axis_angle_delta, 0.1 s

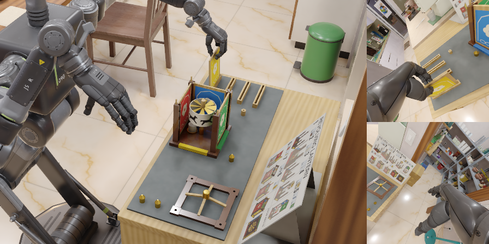R 414 -359 1366, 0 0 -100, 100 0 0, 96, tips 15 -12 123, 21 106 124, 4 106 125, -13 107 122, -28 104 102. L 409 546 1004, 0 1 -100, -100 1 0, 4, tips 15 -35 124, 23 -57 125, 7 -53 125, -10 -40 65, -21 -39 59. Base. Camera 867 -1164 2119, -25 73 -64, 94 35 3

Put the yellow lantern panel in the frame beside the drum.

right position: 0.0 0.0 0.0
left position: 0.0 0.0 0.0; gripper: 0.5; thumb: 0.0 0.2 0.0; index: 0.1 0.3 0.1; middle: 0.0 0.0 0.1; ring: 0.0 0.0 0.2; little: 0.0 0.0 0.0
base: 0.0 0.0 0.0
